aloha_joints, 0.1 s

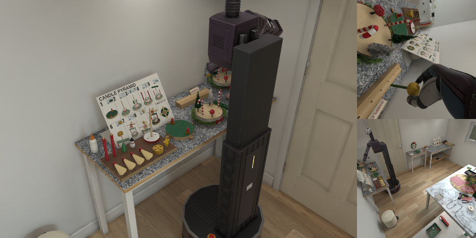R joints 15 71 -63 110 18 -6 -20, 394 -239 1000, 63 -11 -77, 15 99 -1, 15, tips 12 20 104, 12 58 105, 5 37 56, -8 34 50, -18 34 45. Torso joints 910. Base. Camera -874 1145 1949, 61 -55 -57, -67 -74 -1
[0.260, 1.244, -1.093, 1.916, 0.319, -0.108, -0.349, 0.19, 0.012, 0.020, 0.104, 0.012, 0.058, 0.105, 0.005, 0.037, 0.056, -0.008, 0.034, 0.050, -0.018, 0.034, 0.045, 0.910, 0.000, 0.000, 0.000]

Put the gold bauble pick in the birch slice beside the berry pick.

[0.179, 1.315, -1.117, 2.032, 0.252, -0.051, -0.400, 0.00, 0.013, 0.025, 0.104, 0.013, 0.053, 0.104, 0.005, 0.037, 0.056, -0.008, 0.034, 0.050, -0.018, 0.034, 0.045, 0.910, 0.000, 0.000, 0.000]
